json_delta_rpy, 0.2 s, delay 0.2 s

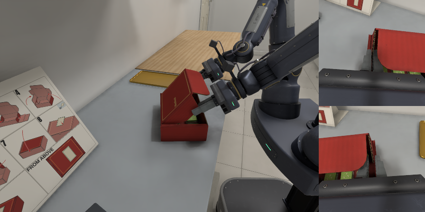R 454 -125 124, 85 2 -53, 2 -100 -1, 14. L 457 78 119, 84 3 -54, 4 -100 1, 2. Base. Camera 550 616 468, 4 -85 -53, -100 -3 -2

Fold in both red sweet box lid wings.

{"right": {"position": {"x": -11.5, "y": -4.8, "z": 16.0}, "rotation": {"roll": -6.0, "pitch": 4.6, "yaw": 4.9}, "grip": 0.49}, "left": {"grip": 0.00}}
